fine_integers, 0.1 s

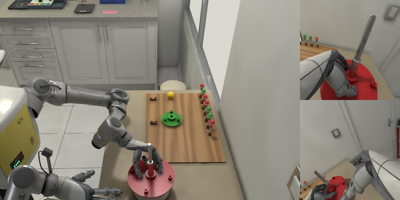R 509 -122 258, 43 73 -53, 85 -52 -2, 104, tips 9 -10 133, 25 112 135, 7 113 135, -11 113 131. L 622 49 108, 37 -61 -71, -86 -51 0, 39, tips 12 -12 133, 16 -88 135, 7 -47 78, -11 -45 68. Base. Camera 752 -586 986, -16 76 -62, 98 20 0
50919,-12197,25780,-20894,-11577,-11436,10370,876,-997,13307,2490,11224,13492,653,11268,13535,-1139,11307,13135,62173,4928,10763,22592,-12856,9410,3943,1229,-1163,13295,1641,-8771,13507,671,-4681,7767,-1073,-4477,6781,0,0,0

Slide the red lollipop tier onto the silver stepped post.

50939,-12200,25773,-20895,-11585,-11445,10370,876,-993,13308,2491,11221,13493,655,11266,13535,-1140,11305,13136,62025,5132,11170,22611,-12865,9392,4132,1229,-1063,13395,1641,-8771,13607,671,-4681,8067,-1073,-4377,7181,-3,5,-1
